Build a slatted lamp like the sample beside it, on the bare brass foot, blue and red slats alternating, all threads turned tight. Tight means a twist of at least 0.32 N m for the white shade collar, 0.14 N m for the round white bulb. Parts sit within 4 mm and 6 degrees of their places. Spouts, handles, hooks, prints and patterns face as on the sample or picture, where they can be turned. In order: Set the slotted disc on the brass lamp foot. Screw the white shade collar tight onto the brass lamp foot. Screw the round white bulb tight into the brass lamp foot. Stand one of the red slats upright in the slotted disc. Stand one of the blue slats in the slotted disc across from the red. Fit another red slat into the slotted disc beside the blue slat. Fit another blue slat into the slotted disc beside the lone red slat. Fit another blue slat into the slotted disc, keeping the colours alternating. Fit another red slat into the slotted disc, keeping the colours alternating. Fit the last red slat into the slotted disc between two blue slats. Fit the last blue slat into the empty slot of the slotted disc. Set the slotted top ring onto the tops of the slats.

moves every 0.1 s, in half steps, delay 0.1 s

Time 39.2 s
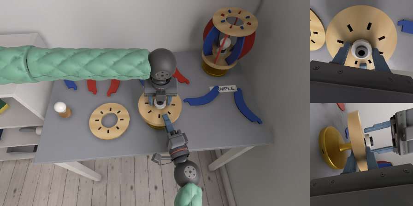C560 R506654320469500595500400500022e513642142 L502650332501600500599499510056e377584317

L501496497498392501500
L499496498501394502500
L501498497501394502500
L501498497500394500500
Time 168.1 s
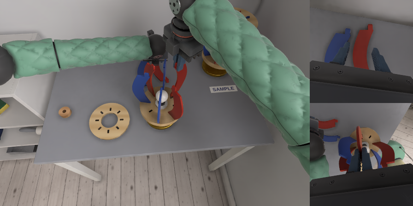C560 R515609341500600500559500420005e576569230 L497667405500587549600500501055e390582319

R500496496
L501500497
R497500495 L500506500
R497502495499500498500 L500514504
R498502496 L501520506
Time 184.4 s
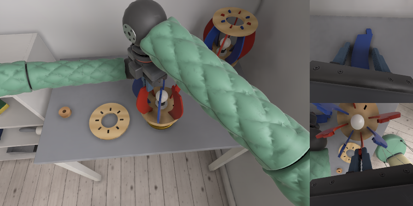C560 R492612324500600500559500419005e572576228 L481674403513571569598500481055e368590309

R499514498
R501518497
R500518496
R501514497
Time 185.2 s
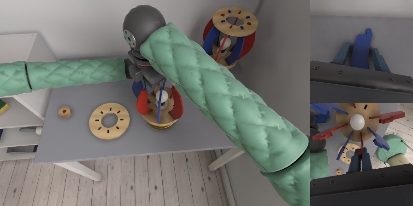C560 R491615324500600500559500419005e572577228 L481674403513571569598500481055e368591309

hold
L501496497500500500493
L501496497500500500493
L501496497500500500493
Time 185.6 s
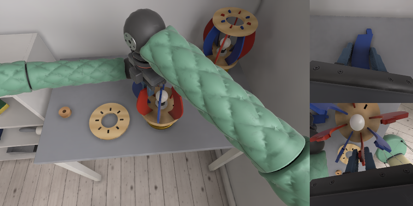C560 R491618324500600500559500419015e571578228 L481675403513571569598500481041e368591310

L501496497502500499493
hold
R500496496
L501496497500500500493
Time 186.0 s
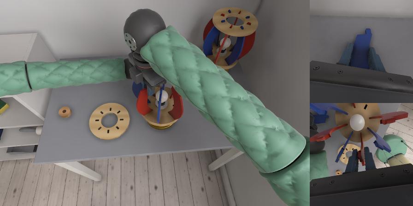C560 R491617324500600500559500419015e572578227 L481674403514571570598500481039e367591309

L501496497500500500504
hold
hold
L499496498
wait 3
R501482497 L497476495499498498500
R500466496 L494454492497494495500
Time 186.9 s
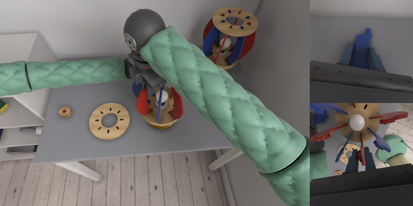C560 R491617324500600500559500419015e572578227 L481674403514571569598500481039e367590309

R494444492 L486430485496486487500
R487434486500504500500e505462524 L474418475495478480500
R480434481498512501500e513448527 L462418463492474475500
R477448475497518504500e514448524 L452428456491472476500
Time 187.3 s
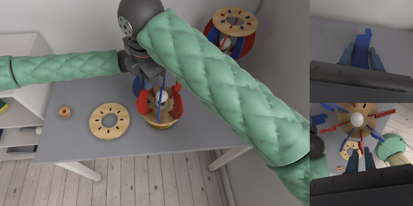C560 R490606323500600500557500418015e573573230 L477660399513572569599488493039e360588309

R480462476496524506500e510460517 L446442448491472476500
R485468478496530506500e505478511 L441450442491472473500
R486474480496532506500e503484507 L437460439491472473500
R487476477495532507500e508478507 L437468437492472475500
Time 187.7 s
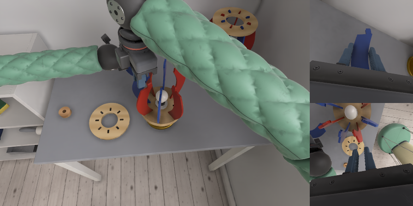C560 R485598318496600498541500409015e577565232 L465649388514574566594469515039e344585305

R489476477495532507500e506484504 L437472433492472475500
R492478475496530506500e500506496 L438478430491472476500
R498482472496530506500 L444478425490472474500
R503488470496532506500 L453480421491472473500
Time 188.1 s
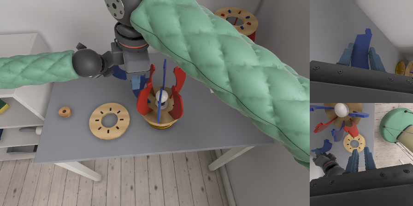C560 R483594314491600497518498402015e579562232 L451643374514576564581454536039e328582297

R508494470495532507500 L464482415492472475500
R509496469495532507500 L474484408491472476500
R510498471495530504500 L489486408491474476500
R513500472495530504500 L501488404491472473500
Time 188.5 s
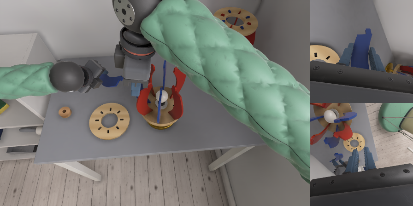C560 R485593308485599496495495400015e581567226 L444640355516577562562443554039e316580288

R513500472496530506500 L512490405492472475500
R513500472495532507500 L520492404491472476500
R513498472495530507500 L529494408491474476500
R513502472496530506500 L536496409491472473500
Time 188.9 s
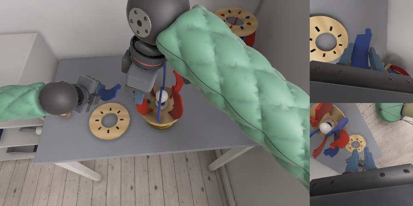C560 R487593302480598496473491404015e584572219 L447638336518578560538438568039e313586279

R511502472496532506500 L542498411491472473500
R509506473496532506500 L545498414492472475500
R507510477495530504500 L548500415492472475500
R504516480494532505500 L550502414491472473500
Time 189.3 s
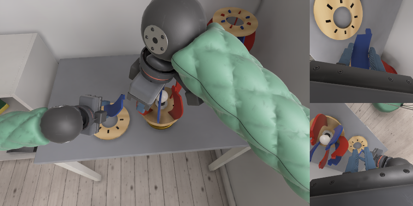C560 R489595297475597499452487413015e587577212 L456638317521578559511438578039e319601268

R499520485496532506500 L551502418492474475500
R495524489496530506500 L552506419491474476500
R492524493496530506500 L555510425492472475500
R491526495496532506500 L553518430492472475500e561560424
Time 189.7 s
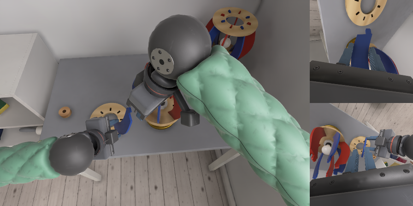C560 R489600295471596501434481427015e586584206 L467640300523578559484444581039e330617251

R491526495496532506500 L544520452495480480500e548544443
R490526498496530506500 L533520471495486485500e535528463
R491524500497524504500 L516510488e521514483
R491518500497516504500 L505502497
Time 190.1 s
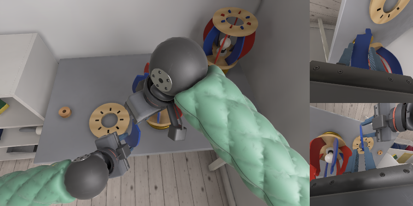C560 R487606295468595506421476444015e584590201 L475644292525577559465451580039e339626238

R495510498 L500498500500500500500
R499502498500502500500
hold
R500496496
hold
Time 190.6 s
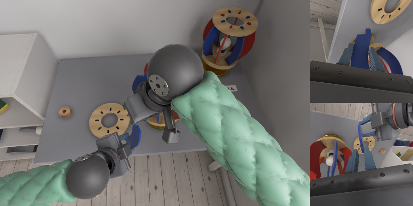C560 R486608295467594506418475449015e582593200 L475644292525577559465451580039e340627237

hold
R499500498501500502509
R496504497
R494512496
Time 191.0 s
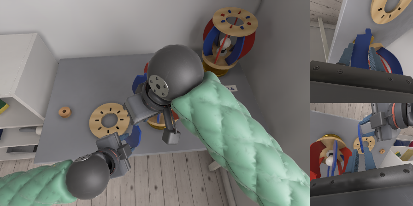C560 R486608295467594506418475449015e582593200 L475644292525577559465451580039e340627237

R491516495500498500500
R492520497
R491524500
R491524500
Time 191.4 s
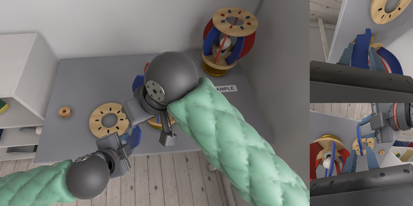C560 R484612295467594506419474448024e581595199 L475644292525577559465451580039e340627237

R490524498
R494518496
R496510497
R499502498
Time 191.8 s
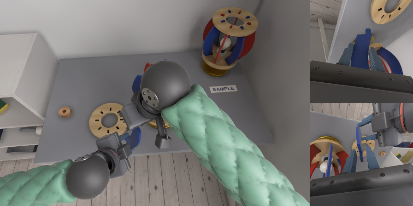C560 R482617295467594506419474448024e579597198 L475644292525577559465451580039e340627237

hold
hold
hold
R501498497500500500493
hold
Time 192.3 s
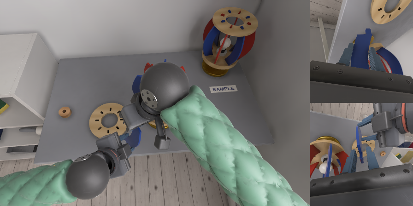C560 R482618295467594506419475448024e579597198 L475644292525577559465451580039e340627237

hold
R500496496500500500493
hold
R501498497500500500496
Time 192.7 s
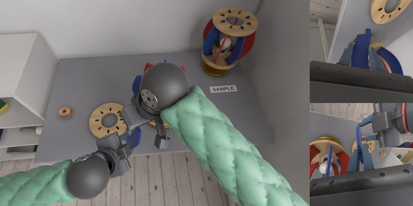C560 R482618295467594506419474448010e579597198 L475644292525577559465451580039e340627237

hold
R501498497500500500497
hold
hold
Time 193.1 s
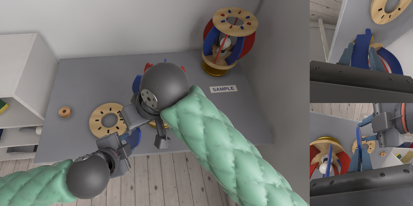C560 R482618295467594506418475448005e579597198 L475644292525577558465451580039e340627237

R501496497501500502504
hold
hold
R499498498500500500500
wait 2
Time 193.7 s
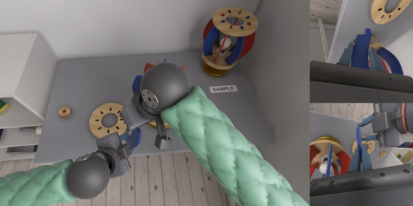C560 R482618295467594506419474448005e579597198 L475644292525577559465451580039e340627237

hold
L500498496502500499516
hold
hold
L501496497
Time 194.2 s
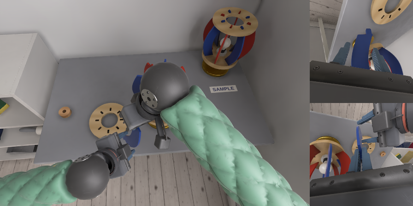C560 R482618295467594506419474448005e579597198 L475644292525577559464451580055e340627237

L499492494500500500500
L497484488
R500496496 L494476483
L492474479
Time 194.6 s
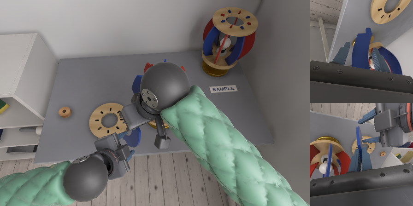C560 R482618295466594506419474448005e579597198 L475643291526577559464451580055e340627236

L494480483
L497490490
hold
hold
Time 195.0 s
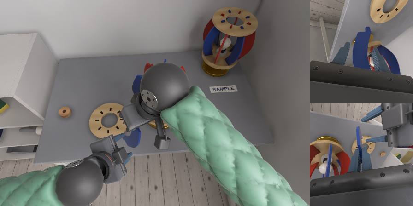C560 R482618295466594506419474448005e579597198 L474640288526577559464451580055e339627235

R512486492502498499500 L495484489501502502500
R523472484502496499500 L485468478500506504500
R544460472501490497500 L474460475498512510500
R561456460501484493500 L467460478496520515500
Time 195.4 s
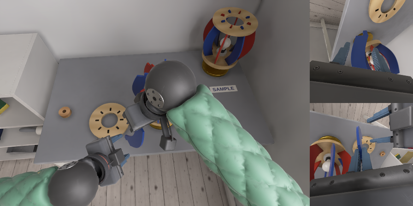C560 R486615293467594506420475446005e581596197 L471636286526578558468450581055e338626236

R572458452503482492500 L460472495495526518500
R573466449501480493500 L458490514494530520500
R577470447501478493500 L460506528495530522500
R577472447502478490500 L464516535495530522500
